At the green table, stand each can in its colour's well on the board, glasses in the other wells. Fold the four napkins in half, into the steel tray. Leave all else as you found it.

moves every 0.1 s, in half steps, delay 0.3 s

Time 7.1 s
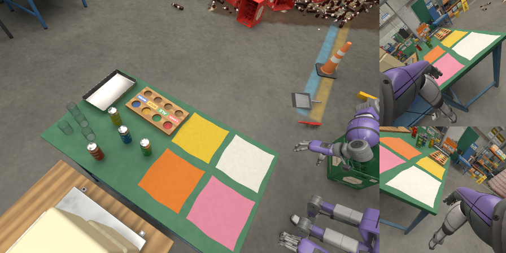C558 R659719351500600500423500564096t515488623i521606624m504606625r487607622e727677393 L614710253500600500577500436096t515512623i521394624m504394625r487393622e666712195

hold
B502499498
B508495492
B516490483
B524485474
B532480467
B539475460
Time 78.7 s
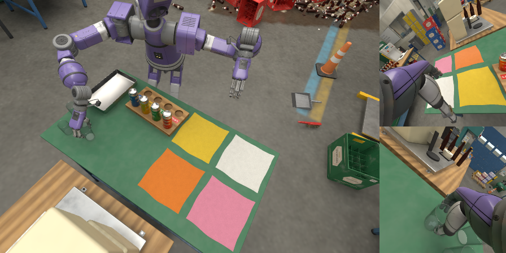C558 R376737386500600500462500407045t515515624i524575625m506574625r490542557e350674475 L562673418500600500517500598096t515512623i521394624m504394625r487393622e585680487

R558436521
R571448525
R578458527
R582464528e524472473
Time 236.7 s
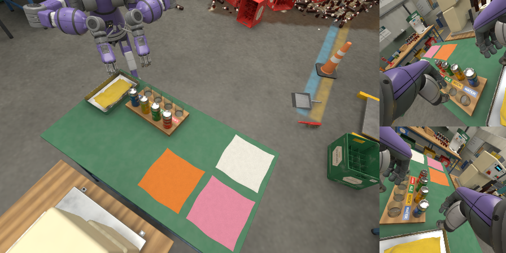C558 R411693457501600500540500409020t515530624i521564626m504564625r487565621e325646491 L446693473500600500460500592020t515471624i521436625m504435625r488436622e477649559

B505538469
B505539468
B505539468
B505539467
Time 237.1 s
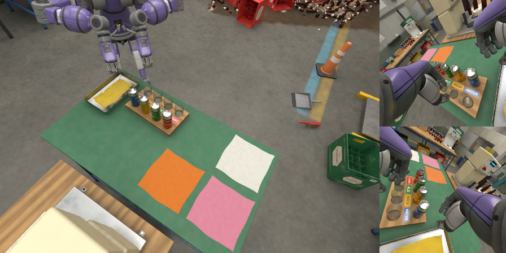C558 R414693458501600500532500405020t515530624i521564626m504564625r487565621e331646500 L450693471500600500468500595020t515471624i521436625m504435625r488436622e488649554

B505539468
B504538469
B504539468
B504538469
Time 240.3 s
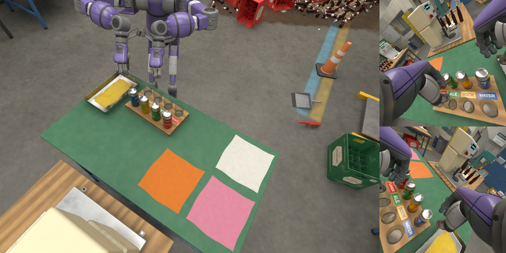C558 R428693456500600500491500400020t515530624i521564626m504564625r487565621e369646528 L466693453500600500509500600020t515471624i521436625m504435625r488436622e535649514

B513526490
B513526489
B514528488
B514529488
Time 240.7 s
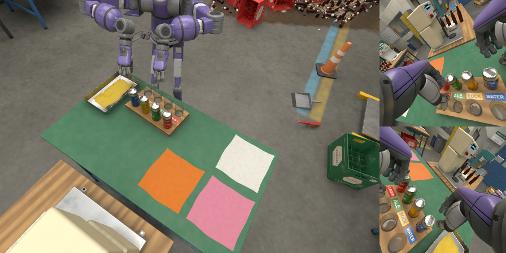C558 R434693451501600500489500401020t515530624i521564626m504564625r487565621e376646525 L472693447500600500511500599020t515471624i521436625m504435625r488436622e542649506

B515531488
B516532487
B517534486
B518535486
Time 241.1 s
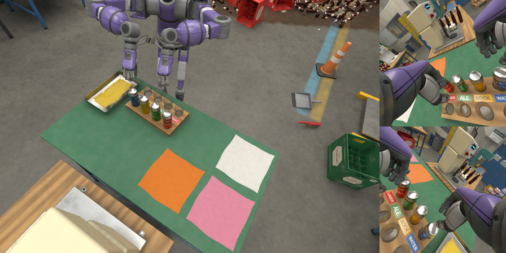C558 R440693445500600500485500401020t515530624i521564626m504564625r487565621e385646521 L478693439500600500515500599020t515471624i521436625m504435625r488436622e550649497

B518535486
B518536485
B519538484
B520539484
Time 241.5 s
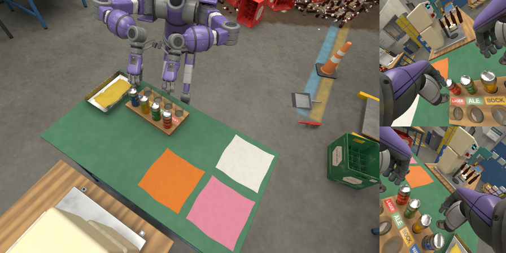C558 R448693437500600500481500402020t515530624i521564626m504564625r487565621e396646515 L485693430500600500519500598020t515471624i521436625m504435625r488436622e559649484

B519539484
B519539484
B520539484
B520539484
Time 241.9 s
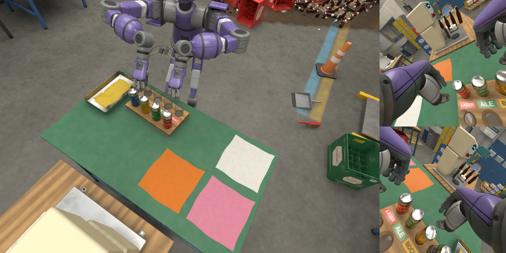C558 R456693428500600500476500403020t515530624i521564626m504564625r487565621e407646508 L493693419500600500524500597020t515471624i521436625m504435625r488436622e569649470

B521541483
B521541483
B520541483
B520540484
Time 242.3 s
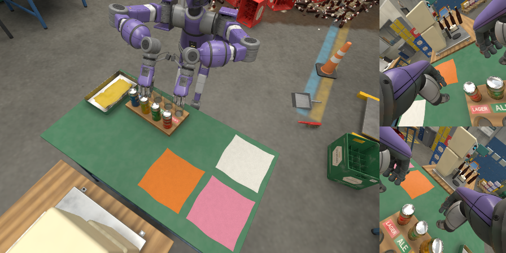C558 R463693418500600500472500404020t515530624i521564626m504564625r487565621e419646501 L500693407500600500529500596020t515471624i521436625m504435625r488436622e579649455

B520539484
B520539484
B520540484
B519539484
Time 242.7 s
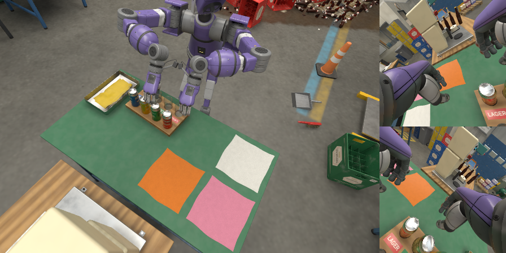C558 R471693407500600500467500406020t515530624i521564626m504564625r487565621e431646492 L507693395500600500533500594020t515471624i521436625m504435625r488436622e588649438

B519538484
B519537485
B518536485
B518536485
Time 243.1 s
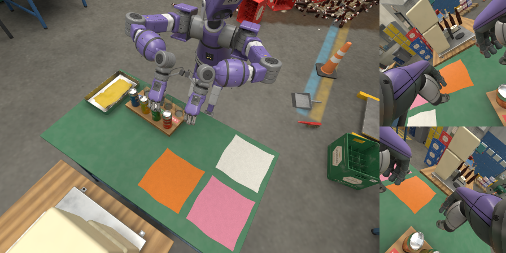C558 R477693397500600500462500407020t515530624i521564626m504564625r487565621e442646484 L513693382500600500538500593020t515471624i521436625m504435625r488436622e596649422

B517534486
B516533487
B516532487
B516531487
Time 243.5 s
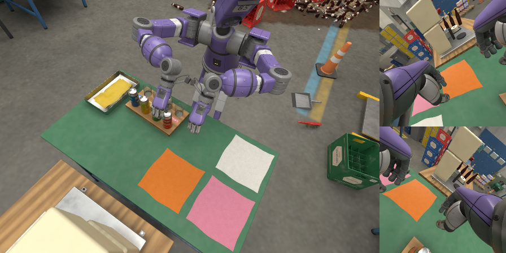C558 R483693387500600500458500409020t515530624i521564626m504564625r487565621e451646475 L518693371500600500542500591020t515471624i521436625m504435625r488436622e603649406

B515529488
B514528489
B513526490
B512525490
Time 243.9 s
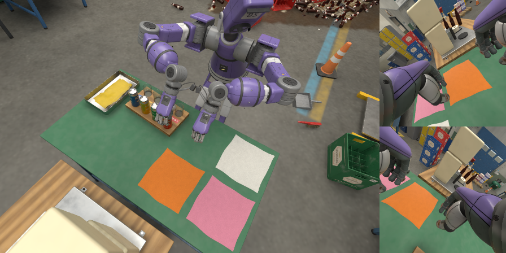C558 R488693378500600500454500411020t515530624i521564626m504564625r487565621e460646467 L522693360500600500546500589020t515471624i521436625m504435625r488436622e608649392

B511523490
B511522491
B510520492
B508517493
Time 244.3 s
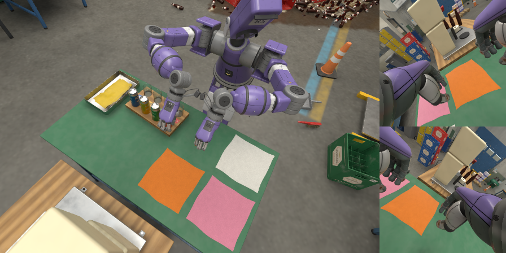C558 R491693370500600500452500412020t515530624i521564626m504564625r487565621e466646460 L525693352500600500548500588020t515471624i521436625m504435625r488436622e612649381

B507515493
B507514494
B506512495
B505510496
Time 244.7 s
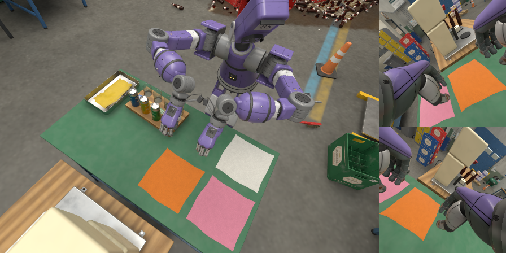C558 R493693365500600500450500414020t515530624i521564626m504564625r487565621e471646455 L527693346500600500550500586020t515471624i521436625m504435625r488436622e615649372

B504508497
B503506498
hold
B501501500
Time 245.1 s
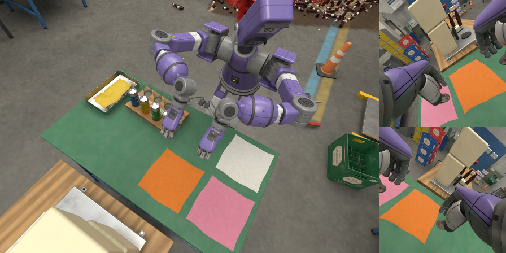C558 R495693362500600500448500414020t515530624i521564626m504564625r487565621e474646452 L528693342500600500552500586020t515471624i521436625m504435625r488436622e616649366

hold
hold
hold
R494514492t500497500i500502500m500502500r500502500 L494514492t500502500i500498500m500498500r500497500
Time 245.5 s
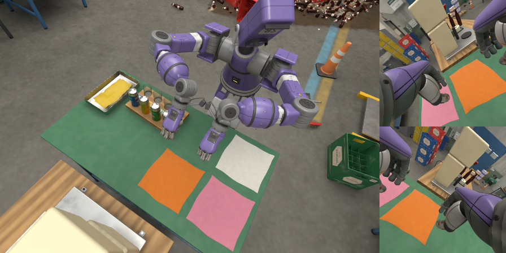C558 R495693361500600500448500415020t515530624i521564626m504564625r487565621e475646451 L528693341500600500552500585020t515471624i521436625m504435625r488436622e617649365

R486530483t500492500i500508500m500508500r500508500 L484530482t500508500i500492500m500492500r500491500
R476548473t500487500i500513500m500513500r500512500 L474548472t500513500i500487500m500487500r500486500
R469558466500502500500t500488500m500512500r500511500 L469558463500502500500
R467566462i500507500 L466566461t500507500i500493500
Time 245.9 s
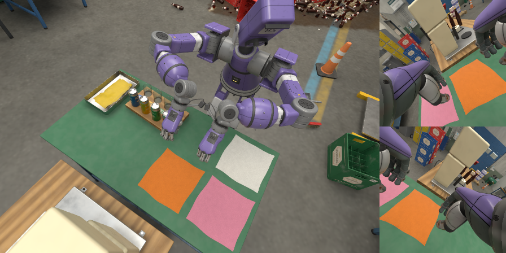C558 R494695360500600500448500415022t515528624i521565626m504565625r487566621e475646450 L527695340500600500552500585022t515472624i521435625m504434625r488434622e616650365

R467566462500502500500 L466564461
R466566463 L467564462500502500500m500499500e458534503
R466566463 L467566462e455532506
R470566465500502500500 L469566463
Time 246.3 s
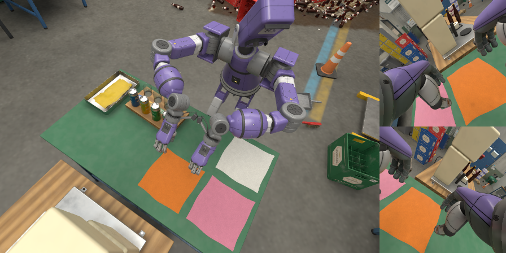C558 R488708352501600500447500415047t514516624i521578626m504578625r487578621e476653446 L520708332501600501553499585046t515484624i521422625m504422625r488421622e609657364

R473568468 L472568466
R476574473 L476574470
R482578479 L480576477499502501500
R487580484 L486578486
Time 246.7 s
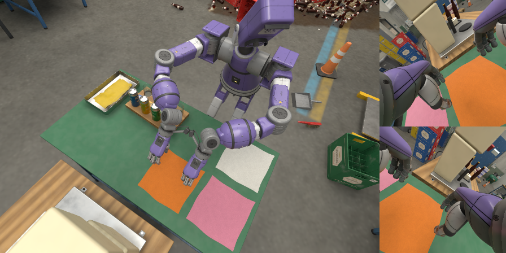C558 R481722345501600501446501416048t514515624i521578626m504579625r487578621e479662440 L513722324501600501554499584048t515485624i521422625m504422625r488421622e600664365

R491580492 L490580490
R496570496 L496572493e477534514
R499558499 L499560499
R500544500 L500542500
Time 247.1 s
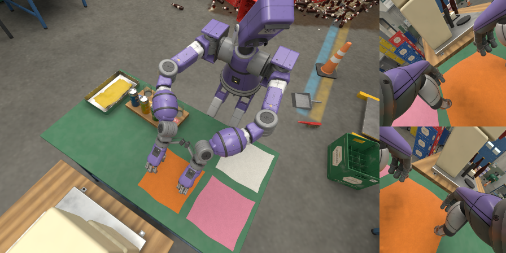C558 R477739341501600501446501416049t514515624i521578626m504579625r487578621e484672435 L509739320500600501554499584048t515485624i521422625m504422625r488421622e592675368

R500532500 L501532501
R500516500 L500516500
hold
hold
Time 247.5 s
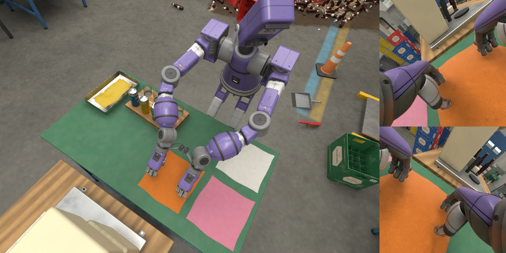C558 R477751340501600501446501416049t514515624i521578626m504579625r487578621e487679433 L509751319500600501554499584048t515485624i521422625m504422625r488421622e588682371

hold
R500502500 L500500500
R500504500 L500504500
R501506499 L500506500
R500506500 L500508500
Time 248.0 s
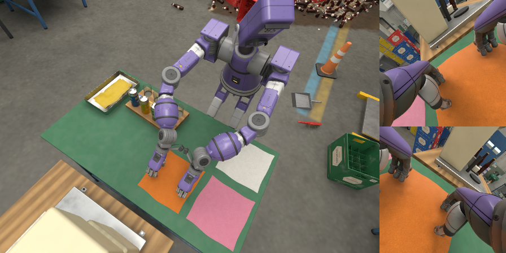C558 R477752340501600501446501416049t514515624i521578626m504579625r487578621e487681433 L509752319500600500554500584048t515485624i521422625m504422625r488421622e588683371

R500508500 L500506500
R500508500 L500506500
R500508500 L500508500
L500510500
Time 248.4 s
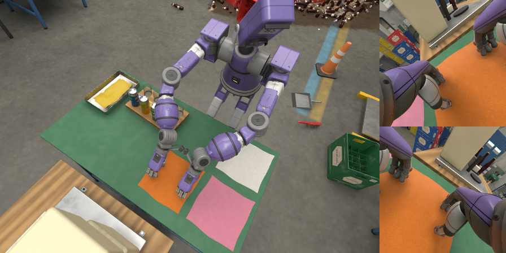C558 R477753340501600500446501416048t514515624i521578626m504579625r487578621e488681433 L509754320500600501554499584048t515485624i521422625m504422625r488421622e587684372

L500510500501500499500
R500510500
Rm501500500
R501510501503500500500
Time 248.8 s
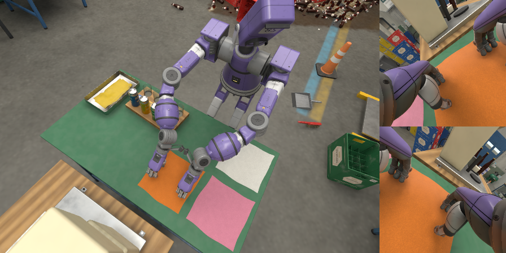C558 R477753340500600500446500416048t514515624i521578625m504578625r487578621e488682432 L509754320500600500554500584048t515485624i521422625m504422625r488421622e587684372

Rt501501500i499501500
Rm500500501 Lt500499500
hold
R499508501t501505500i500496500m500495500r500495500 Lt500494500i500505500m500505500r500505500
hold
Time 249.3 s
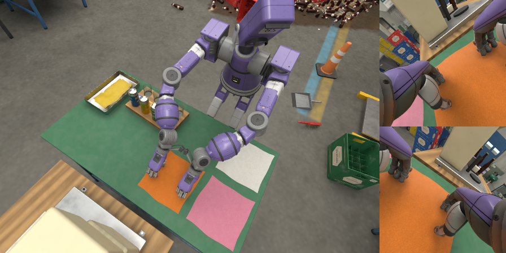C558 R477754340500600500446500416048t514515624i521578625m504578625r487578621e488682432 L509754320500600500554500584048t515485624i521422625m504422625r488421622e587684372

Ri501495500r500495500 Lr500506500
R501510501t500504500i500495500m500501500r500495500 Lt500499500i500505500m500505500r500506500
Rt500504500i500495500m500501500r500495500 Lm500504500r500506500
Rr500495500 Li500501500m500505500r500506500
Rt500505500i500499500r500495500 Lm500505500r500506500
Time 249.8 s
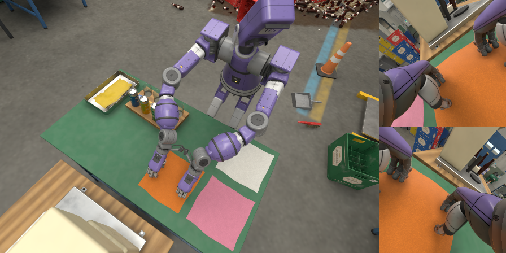C558 R477754340500600500446500416043t515518624i521575625m504577625r487573621e488682432 L509754319500600500554500584044t515484625i521423626m504427625r488427622e587684372

Rr500495500 L501510501r500506500
Rt500505500r500495500 Lm500505500r500506500
Rt500505500r500495500 Lm500505500r500506500
Rt500505500i500499500r500495500 Lm500505500r500506499
